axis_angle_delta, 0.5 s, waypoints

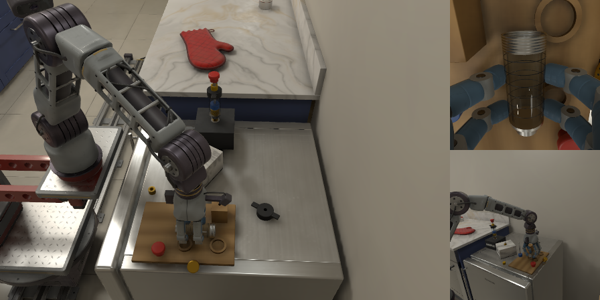R 778 -360 36, 0 -1 -100, -2 -100 1, 28, tips 18 -21 145, 18 22 146, -18 22 146, -18 -21 145. Base. Camera 872 -805 746, -3 71 -70, 100 4 0

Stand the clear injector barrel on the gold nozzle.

position: 0.0 3.0 9.6; rotation: 0.43 -0.63 0.65 21.0; gripper: 1.3; thumb: 0.0 2.6 -1.2; index: 0.0 -3.9 -2.1; middle: 0.0 -4.0 -2.1; ring: 0.0 3.8 -2.0
base: 0.0 0.0 0.0
